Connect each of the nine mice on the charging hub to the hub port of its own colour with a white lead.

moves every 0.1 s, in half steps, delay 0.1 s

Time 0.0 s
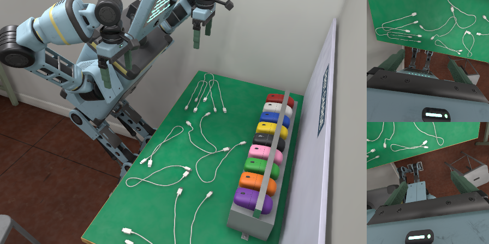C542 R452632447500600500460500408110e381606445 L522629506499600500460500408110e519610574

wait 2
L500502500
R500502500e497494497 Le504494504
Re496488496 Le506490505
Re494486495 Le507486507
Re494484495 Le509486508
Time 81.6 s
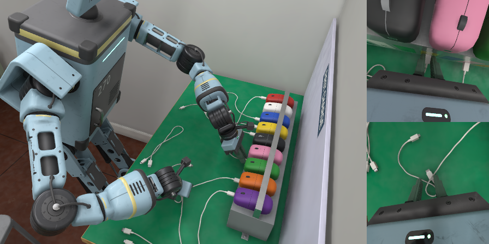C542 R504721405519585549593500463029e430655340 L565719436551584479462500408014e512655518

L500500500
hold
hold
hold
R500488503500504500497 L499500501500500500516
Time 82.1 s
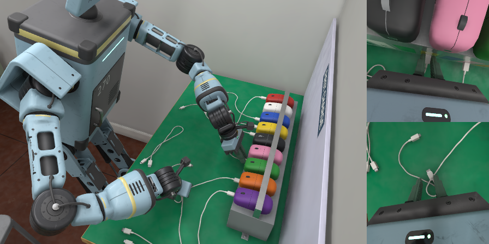C542 R504721405519585549593500463029e430655340 L565719436551584479462500408014e512655518

R500474506499510501500 L499498501500500500511
R505468510497520500500 L493486507
R506470517497530500500 L486474515
R506472522497534500500 L480462539501506501500
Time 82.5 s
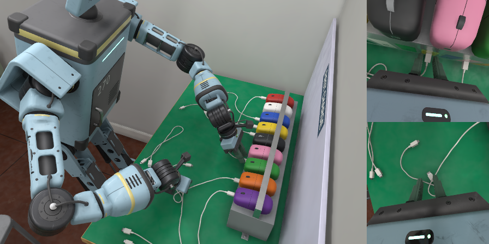C542 R505715407526586545587500451026e429653339 L564716438551583479462500408025e512654521

R506476525497536503500 L475456559501514501500
R506482528497538503500 L477462574502522504500
R507486531497540503500 L478472578503528506500e509474604
R508488532497540503500 L480480583503532506500e503470605
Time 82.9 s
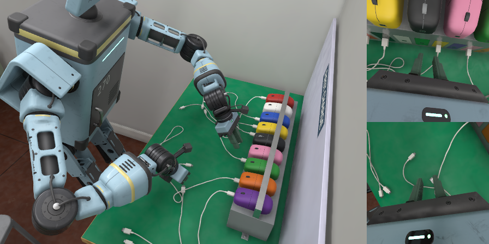C542 R506711413535587534570500429026e431656341 L559708452545585473449500414025e515650541

R508490535497538503500 L478484587504532504500e494472605
R507494537499538504500 L480492591504530504500e486476602
R508496538499538504500 L481494592503530506500
R508500538497538503500 L481496592503530506500
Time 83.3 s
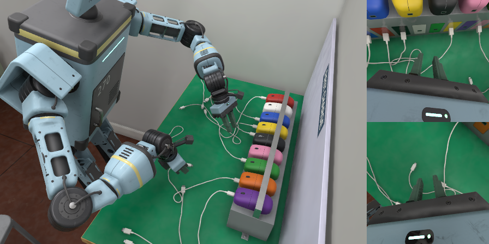C542 R508709421541588522547500412026e438663347 L554705471536587465430500428025e513644563

R507504537497538503500 L481500592504530504500
R505508535499538504500 L481504592503530503500
R507510534500538503500 L481508592503530503500
R505512532500538503500e533530550 L481512592504530504500e461476568
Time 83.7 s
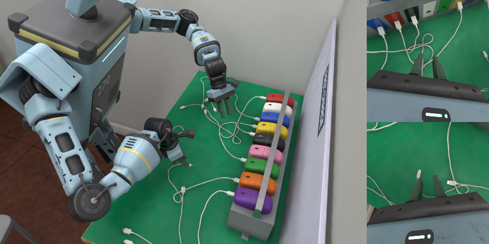C542 R509711428543590509521500402026e446671358 L550706491526588460416500445025e504640581

R505516530499538504500 L483516591506532503500e461476559
R505518527499538504500 L484520587506534503500
R503522523500536503500 L484526584506534503500
R502528518500532503500 L487532575506534503500
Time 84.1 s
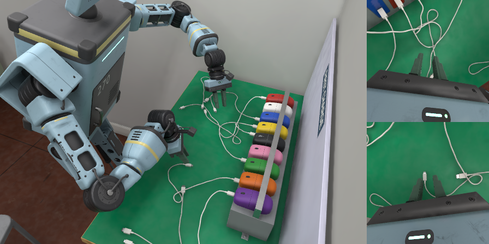C542 R510715434542591497493500400026e451677369 L546710510514590459406500467025e496637592

R502530516500526503500 L488536565504532501500
R500528511500516503500 L489544553504528501500
R500524506 L493548540504520501500
R500514500 L496540524503512500500
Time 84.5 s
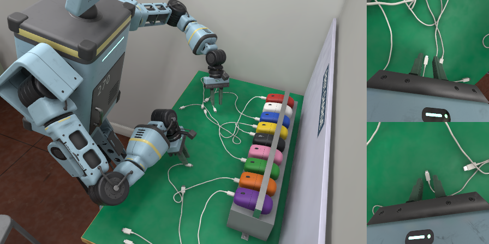C542 R510721436539592492480500402026e451681375 L544719522505591459401500486025e492638595

L499526510
R500500500 L499512501
hold
L500500500
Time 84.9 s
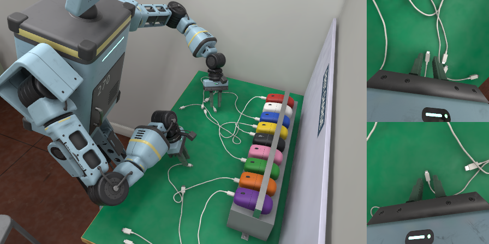C542 R510721436540591492480500402026e451681375 L544722523505591460401500488025e492640595

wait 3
L501500499
hold
L501500499
hold
hold
R504508498500500500497
R507516498500498500500
R507520501
